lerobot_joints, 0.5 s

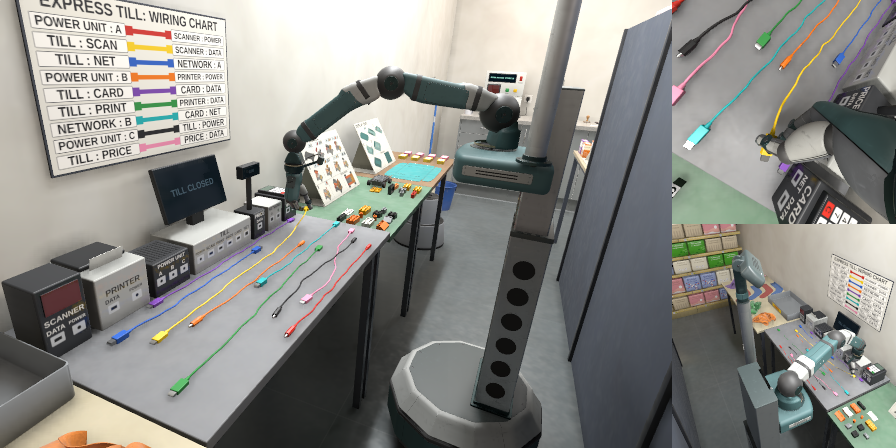R joints -19 72 58 50 -70, 642 174 870, -1 -60 -80, 2 80 -60, 0, tips 47 41 120, 21 48 120, 5 36 70. Torso joints 752. Base. Camera -40 1382 1343, 38 -85 -36, -90 -43 5
{"j1.pos": -19.1, "j2.pos": 72.2, "j3.pos": 57.7, "j4.pos": 49.5, "j5.pos": -69.6, "grip.pos": 0, "thumb_x.pos": 47.0, "thumb_y.pos": 41.1, "thumb_z.pos": 119.6, "index_x.pos": 20.7, "index_y.pos": 48.3, "index_z.pos": 120.4, "middle_x.pos": 5.3, "middle_y.pos": 36.1, "middle_z.pos": 70.4, "t1.pos": 751.7, "forward.pos": 0.0, "left.pos": 0.0, "turn_left.pos": 0.0}

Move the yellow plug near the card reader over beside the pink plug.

{"j1.pos": -19.9, "j2.pos": 57.4, "j3.pos": 79.7, "j4.pos": 42.5, "j5.pos": -56.2, "grip.pos": 0, "thumb_x.pos": 37.6, "thumb_y.pos": 43.3, "thumb_z.pos": 121.1, "index_x.pos": 20.7, "index_y.pos": 46.5, "index_z.pos": 119.5, "middle_x.pos": 5.3, "middle_y.pos": 36.5, "middle_z.pos": 70.5, "t1.pos": 751.6, "forward.pos": 0.2, "left.pos": 0.0, "turn_left.pos": 0.0}
